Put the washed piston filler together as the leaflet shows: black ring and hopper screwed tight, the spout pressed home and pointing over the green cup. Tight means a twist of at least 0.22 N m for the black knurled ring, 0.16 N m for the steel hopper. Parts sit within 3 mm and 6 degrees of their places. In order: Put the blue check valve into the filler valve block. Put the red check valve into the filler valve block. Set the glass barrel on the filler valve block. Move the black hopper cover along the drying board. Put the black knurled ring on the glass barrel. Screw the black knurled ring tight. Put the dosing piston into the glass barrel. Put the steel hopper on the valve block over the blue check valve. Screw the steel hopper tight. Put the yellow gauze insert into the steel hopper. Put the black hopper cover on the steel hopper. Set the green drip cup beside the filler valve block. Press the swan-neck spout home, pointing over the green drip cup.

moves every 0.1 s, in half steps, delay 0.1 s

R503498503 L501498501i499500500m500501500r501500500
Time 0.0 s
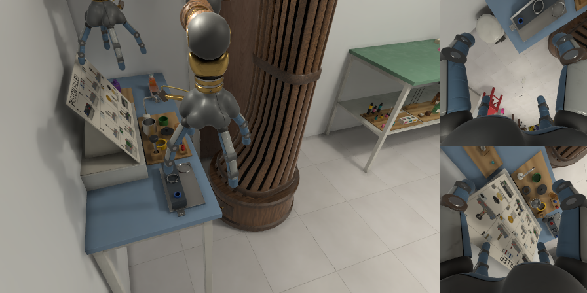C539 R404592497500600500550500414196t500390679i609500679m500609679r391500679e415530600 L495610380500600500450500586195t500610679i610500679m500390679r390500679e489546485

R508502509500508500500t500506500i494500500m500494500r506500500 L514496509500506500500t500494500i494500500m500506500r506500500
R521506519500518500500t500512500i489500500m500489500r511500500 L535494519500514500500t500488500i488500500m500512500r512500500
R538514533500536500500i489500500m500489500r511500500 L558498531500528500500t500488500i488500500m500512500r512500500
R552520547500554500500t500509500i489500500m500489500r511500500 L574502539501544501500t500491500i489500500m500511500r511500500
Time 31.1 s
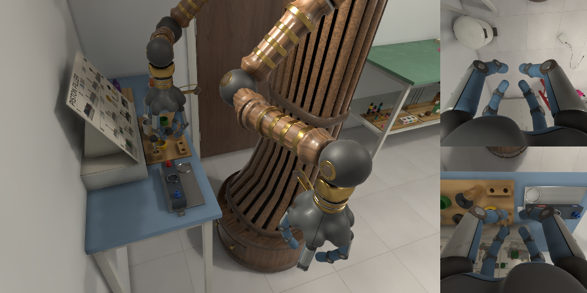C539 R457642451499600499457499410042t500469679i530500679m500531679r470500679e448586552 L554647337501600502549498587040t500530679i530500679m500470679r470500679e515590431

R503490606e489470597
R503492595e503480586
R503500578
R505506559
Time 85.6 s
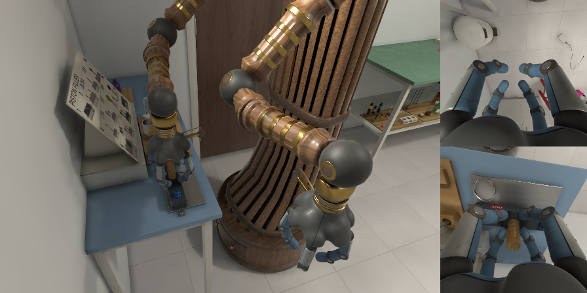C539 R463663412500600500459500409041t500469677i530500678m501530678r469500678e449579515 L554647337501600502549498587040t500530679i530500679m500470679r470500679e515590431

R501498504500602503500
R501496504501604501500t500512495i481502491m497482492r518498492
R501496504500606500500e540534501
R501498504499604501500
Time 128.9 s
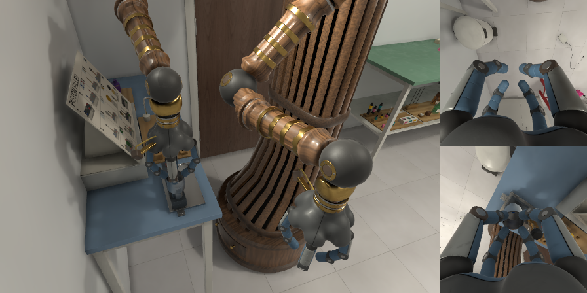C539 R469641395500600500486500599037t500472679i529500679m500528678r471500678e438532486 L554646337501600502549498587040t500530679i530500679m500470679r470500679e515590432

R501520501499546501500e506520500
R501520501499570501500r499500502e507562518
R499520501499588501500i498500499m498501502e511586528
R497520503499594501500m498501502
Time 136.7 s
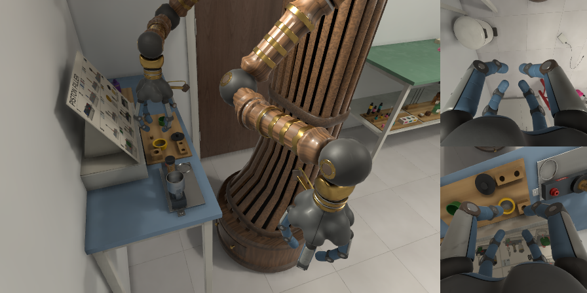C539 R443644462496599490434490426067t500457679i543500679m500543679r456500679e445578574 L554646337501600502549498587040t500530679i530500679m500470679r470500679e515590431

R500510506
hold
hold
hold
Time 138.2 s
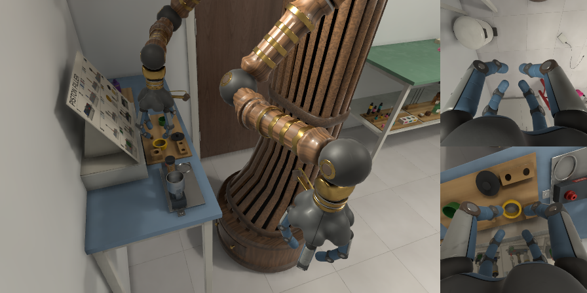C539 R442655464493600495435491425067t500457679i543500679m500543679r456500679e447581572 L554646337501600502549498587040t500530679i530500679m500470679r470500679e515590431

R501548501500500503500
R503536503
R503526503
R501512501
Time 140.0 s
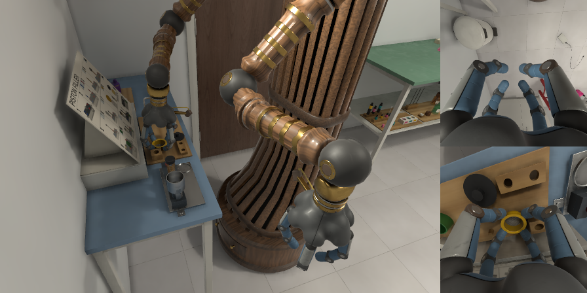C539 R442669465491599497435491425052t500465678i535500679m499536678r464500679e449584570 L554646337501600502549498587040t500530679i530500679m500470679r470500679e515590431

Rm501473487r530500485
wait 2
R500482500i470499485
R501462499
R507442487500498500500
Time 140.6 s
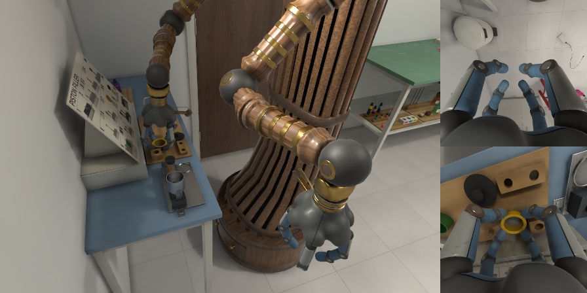C539 R442669465491600497435491425051t500465678i535500679m500536678r464500679e449584570 L554646337501600502549498587040t500530679i530500679m500470679r470500679e515590431

R513428473500496500500e474480470
R519418454500494500500e468478447
R526414438501492501500e468478430
R531416428501492501500e472478416
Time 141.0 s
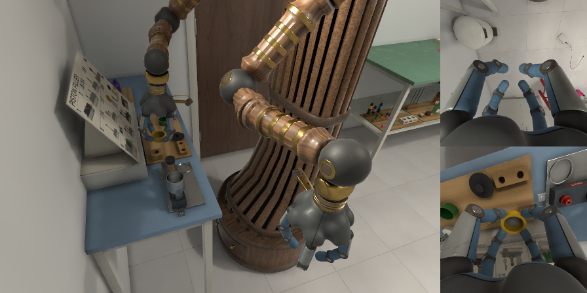C539 R445652458491599496437491423051t500465678i535500679m500536678r464500679e444580565 L554646337501600502549498587040t500530679i530500679m500470679r470500679e515591431

R532422421500490500500e476476409
R535436416500488500500e480476405
R537450411500488500500e487476401
R540464406499488499500e494478397
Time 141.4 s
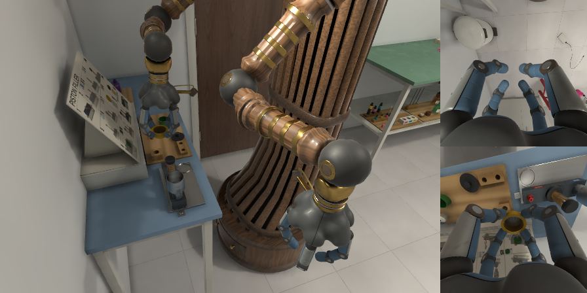C539 R451636441491599496443491418051t500465678i535500679m500536678r464500679e438575546 L554647337501600502549498587040t500530679i530500679m500470679r470500679e515590431

R541474402499488499500e503476394
R543484397499490501500e510476393
R543492397499490501500e518478396
R538498407497490500500e521480407
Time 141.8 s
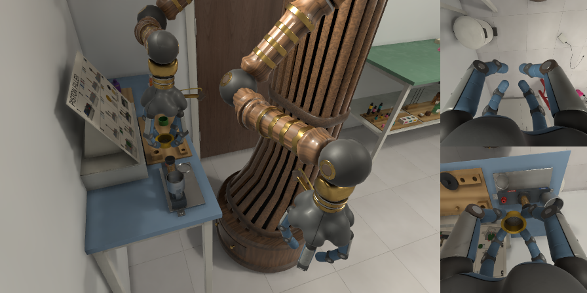C539 R460630419491600496450492414051t500465678i535500679m500536678r464500679e439569522 L554646337501600502549498587040t500530679i530500679m500470679r470500679e515590432

R532502418497490500500e524482421
R526506435e522486437
R520510452497496500500
R512512469
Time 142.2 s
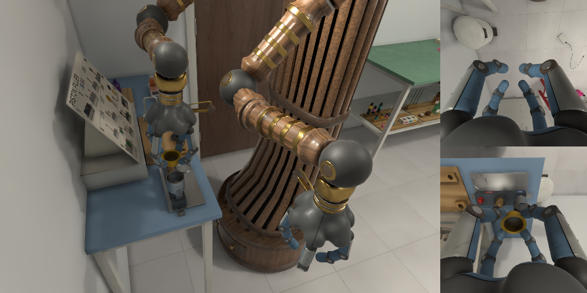C539 R467630401492600496456493411051t500465678i535500679m500536678r464500679e444565503 L554647337501600502549498587040t500530679i530500679m500470679r470500679e515590432

R506512486
R503508497
hold
hold
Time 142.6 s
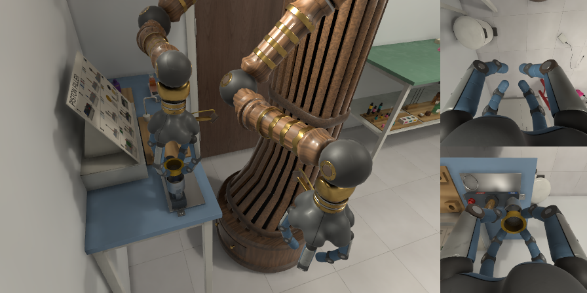C539 R469633395492600495457492410051t500465678i535500679m500536678r464500679e446565498 L554647337501600502549498587040t500530679i530500679m500470679r470500679e515591432

R500498503499500501500
hold
hold
hold
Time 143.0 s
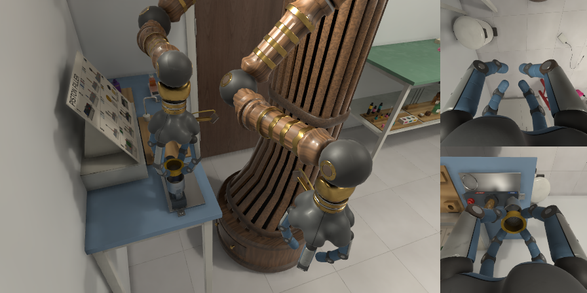C539 R469633394492599494457491410051t500465678i535500679m500536678r464500679e446565499 L554647337501600502549498587040t500530679i530500679m500470679r470500679e515591431

hold
R500498506
hold
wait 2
R500512503
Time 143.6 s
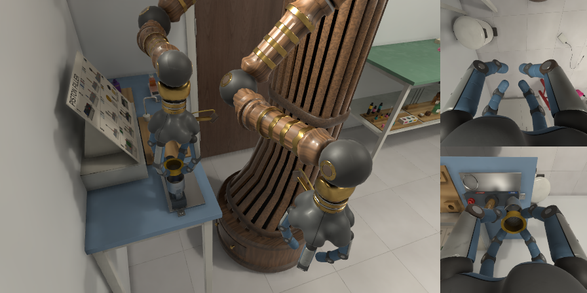C539 R469633395492599494457491410051t500465678i535500679m500536678r464500679e446565499 L554647337501600502549498587040t500530679i530500679m500470679r470500679e515591431

R500524503501500499500
R501528504i470498485m500473487r529499486
R500526503500500497500
R500524503
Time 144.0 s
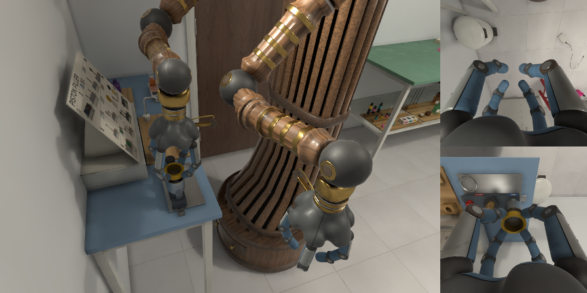C539 R469638395493600495457493410051t500465678i535500679m500536678r464500679e447567499 L554647337501600502549498587040t500530679i530500679m500470679r470500679e515591431

R501520504
R501518504
R500516503e501498496
R500510503
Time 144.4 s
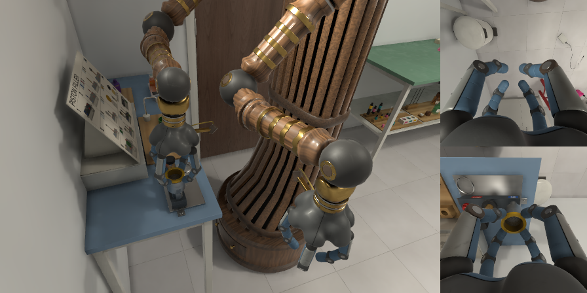C539 R469643395494600495457493410051t500465678i535500679m499536678r464500679e449569500 L554647337501600502549498587040t500530679i530500679m500470679r470500679e515591431

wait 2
R501502504t500515493i477499489m500479490r522500490
R501498504t500505498i492500497m500493497r508500497
Rt500499500i501500500m500501500r499500500
Rt500499500i501500500m500501500r499500500
Rt500498500i501500500m500501500r499500500
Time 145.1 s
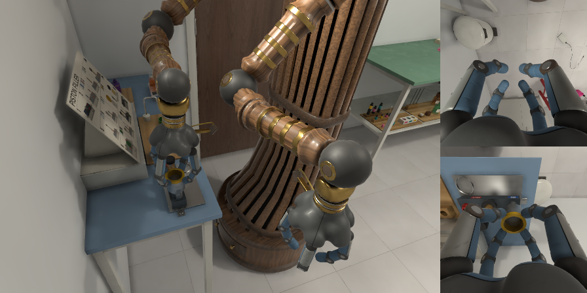C539 R469643395493600495457493410054t500464679i536500679m499537678r463500679e448568500 L554647337501600502549498587040t500530679i530500679m500470679r470500679e515590431

R501496504t500498500i502500500m500502500r498500500
R500480503t500494500i506500500m500505500r494500500
R500458503t500494500i508500499m500508500r493500500
R500434506i506500500m500506500r495500500
R496420510i503500500m500502500
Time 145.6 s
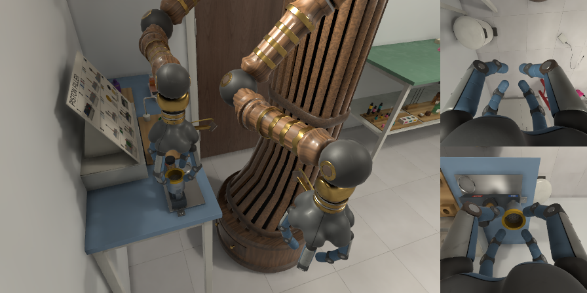C539 R469639395493600495457493410064t500458679i541500679m500542678r458500679e447567500 L554647337501600502549498587040t500530679i530500679m500470679r470500679e515590431

R488420517t500499500e475466502
R484430527501500499500
R474448539
R465472550503500497500
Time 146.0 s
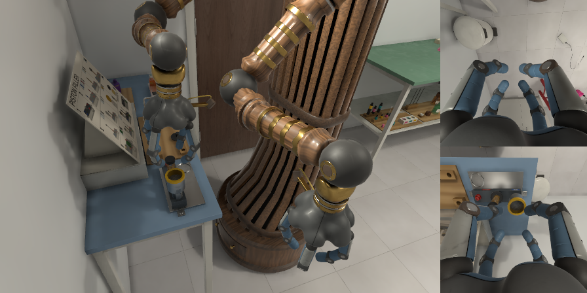C539 R467622398493600495457492410069t500456679i544500679m500544678r456500679e442561502 L554647337501600502549498587040t500530679i530500679m500470679r470500679e515590431

R460496562
R458514572503500497500e478512566
R463526589503500497500e480518580
R470530601503500497500e487528593
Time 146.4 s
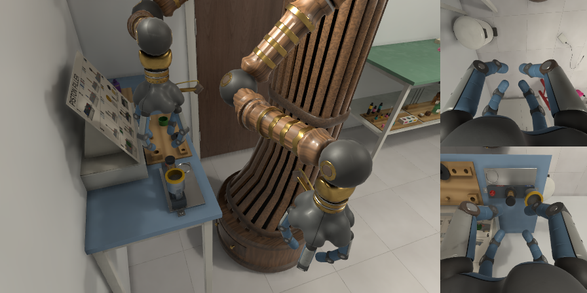C539 R458620411495600496457494410069t500456679i544500679m500544678r456500679e437563515 L554647337501600502549498587040t500530679i530500679m500470679r470500679e515590431

R481534610503500497500e496534602
R490536616e501532608
R498538619503500497500e508530609
R507538619504500496500e514528609
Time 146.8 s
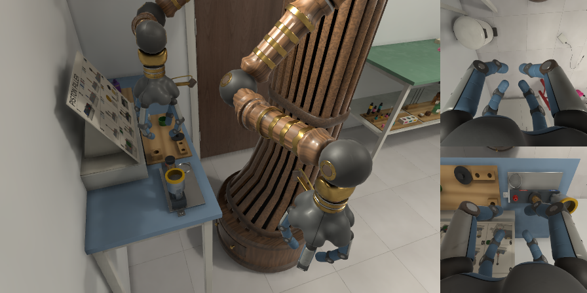C539 R453628435497600497457496410069t500456679i544500679m500544678r456500679e436570538 L554647337501600502549498587040t500530679i530500679m500470679r470500679e515590431

R511538618e521524608
R512536616504500499500e524516608
R511536609506500497500e524508599
R511536598e523504589
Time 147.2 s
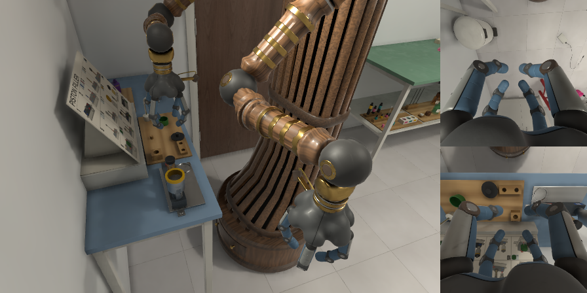C539 R455636461498600498457497410069t500456679i544500679m500544678r456500679e441576564 L554646337501600502549498587040t500530679i530500679m500470679r470500679e515590431

R509534578e520500572
R506532558
R504526535
R503520517
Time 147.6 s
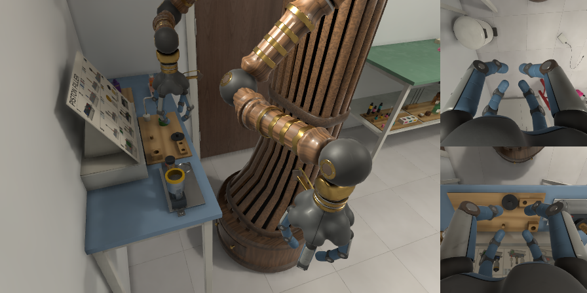C539 R457644478499600499457499410069t500456679i544500679m500544678r456500679e446576582 L554646337501600502549498587040t500530679i530500679m500470679r470500679e515590431

R503510506
R503502503
hold
hold
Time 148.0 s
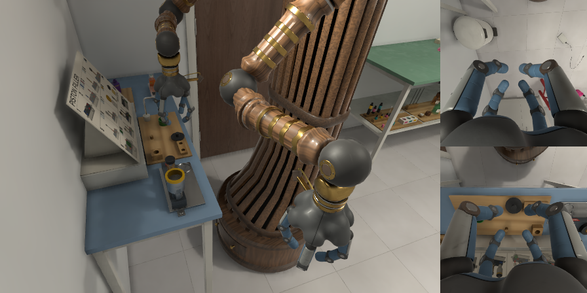C539 R457647481500600500457500410069t500456679i544500679m500544678r456500679e447576584 L554646337501600502549498587040t500530679i530500679m500470679r470500679e515590431

hold
hold
R501500499
R503500497
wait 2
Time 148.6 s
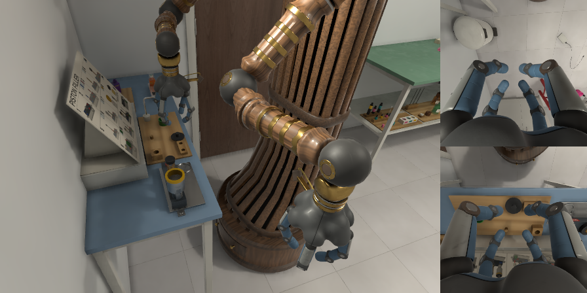C539 R457647480500600500457500410069t500456679i544500679m500544678r456500679e447577584 L554646337501600502549498587040t500530679i530500679m500470679r470500679e515590431

hold
R504518501t500505500i494500500m500496501r506500500
R506540500t500511500i489500500m500490501r511500500
R506558500i489500500m500489500r511500500
R504564501t500509497i487500495m500487495r514500495
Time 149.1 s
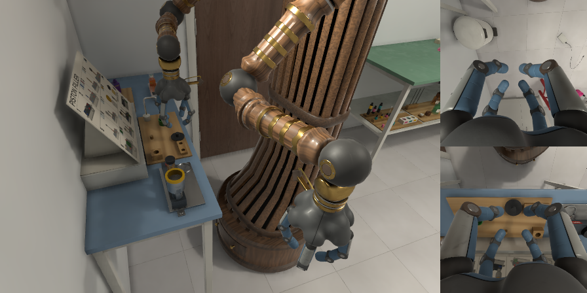C539 R458652480500600500457500410061t500460679i540500679m500541679r460500679e448578584 L554646337501600502549498587040t500530679i530500679m500470679r470500679e515590431

R501558501t500501500i498500500m500498500r502500500
R501546501t500506497i491500496m500491496r510500496
R503534500t500515493i479500490m500478490r521500490
R503524500t500499500i500500501m501500500r500501500
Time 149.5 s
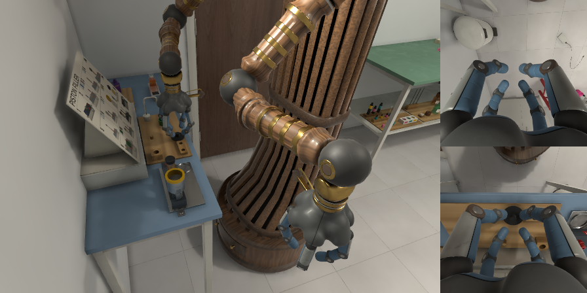C539 R458665480500600500457500410045t500468678i531500677m500532677r470500677e451581583 L554646337501600502549498587040t500530679i530500679m500470679r470500679e515590431

R501512501t500504499i492500497m500492497r508500497
Rt500490506i514500507m500514507r485500507
Ri510500504
Rt500494503
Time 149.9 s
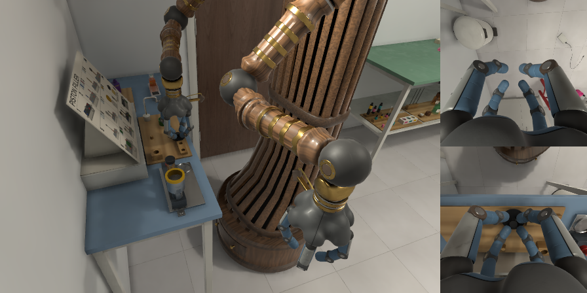C539 R458668480500600500457500410030t500473676i522500674m500523674r478500674e452582583 L554646337501600502549498587040t500530679i530500679m500470679r470500679e515590431

Rt500501501i501500502m500501502r499500502
Rt500505500i496500501m500497501r503500501
Rm500496500r504500500
Rt500506500i494500500m500495500r505500500
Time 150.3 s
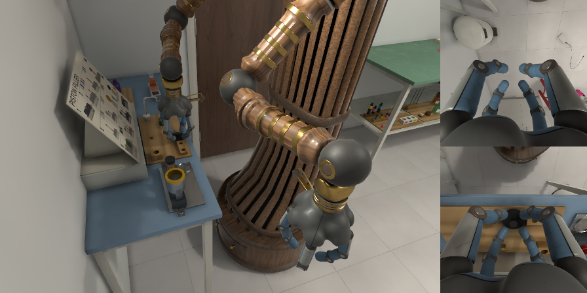C539 R458668480500600500457500410041t500470679i530500679m500530679r470500679e452582583 L554646337501600502549498587040t500530679i530500679m500470679r470500679e515590431

Rt500505500i494500500m500495500r506500500
Rt500505500i494500500m500495500
Rt500505500i494500500m500494500r506500500
Rt500505500i494500500m500494500r506500500
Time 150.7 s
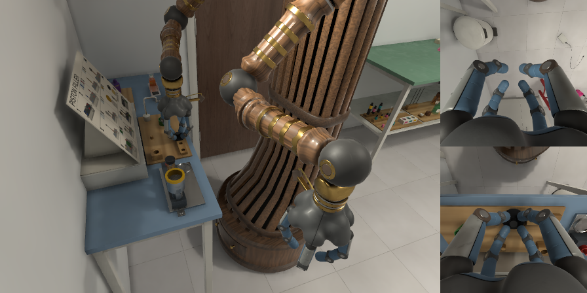C539 R458668480500600500457500410029t500477679i524500679m500525679r476500679e452582583 L554646337501600502549498587040t500530679i530500679m500470679r470500679e515590431

Rt500505500i494500500m500494500r506500500
Rt500506499i493500499m500494499r506500499
Rt500506499i493500499m500494499r506500499
Rt500501500i498500499m500494500r504500500
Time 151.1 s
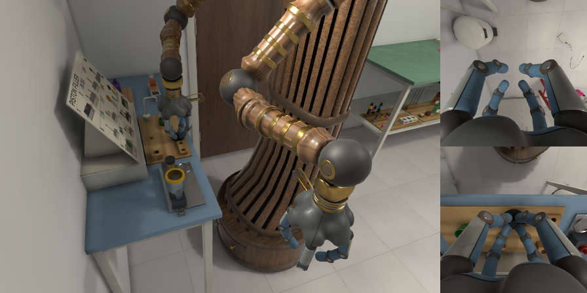C539 R458668480500600500457500410017t500482679i517500680m500518679r482500679e452582583 L554646337501600502549498587040t500530679i530500679m500470679r470500679e515590431

Rt500506496i488500493m500489494r511500494
Rt500514491i478500485m500479486r522500486
Rt500520487i470500479m500472479r529500479
Ri471500481m500474482r528500481
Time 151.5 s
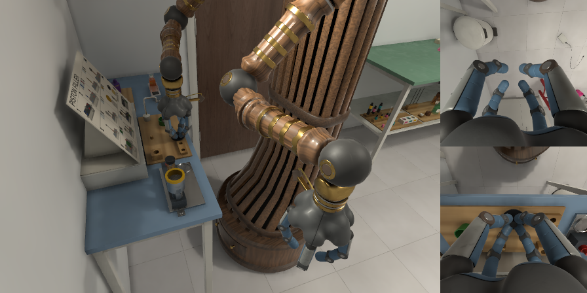C539 R458668480500600500457500410012t500484678i515500679m500515679r484500679e452582583 L554646337501600502549498587040t500530679i530500679m500470679r470500679e515590431

Ri472500482r527500482
hold
hold
R501482499
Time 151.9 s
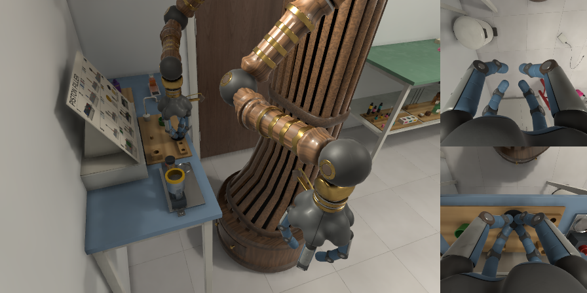C539 R458668480500600500457500410010t500485678i514500678m500515678r485500678e452582583 L554646337501600502549498587040t500530679i530500679m500470679r470500679e515590431

R501462496
R502446479
R503436458e477494456
R504432432e473496429
